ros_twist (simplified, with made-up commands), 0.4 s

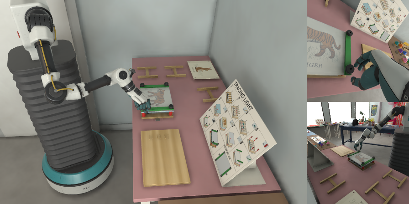R 393 -494 79, -1 0 -100, 70 -71 0, 27, tips 16 26 125, 24 69 125, 6 68 125, -10 40 66, -22 39 60. Base. Camera 50 -1410 906, 32 71 -62, 91 -40 1

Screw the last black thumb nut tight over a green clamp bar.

twist: {linear: {x: 0.069, y: 0.087, z: 0.003}, angular: {x: 0.00, y: 0.00, z: 0.17}}
gripper: {position: 0.025}
thumb: {thumb_x: 0.000, thumb_y: 0.000, thumb_z: 0.000}
index: {index_x: -0.001, index_y: -0.003, index_z: 0.000}
middle: {middle_x: 0.000, middle_y: 0.005, middle_z: 0.000}
ring: {ring_x: 0.000, ring_y: 0.000, ring_z: 0.000}
little: {little_x: 0.000, little_y: 0.000, little_z: 0.000}
cmd_vel: {linear: {x: -0.001, y: 0.000}, angular: {z: -0.002}}
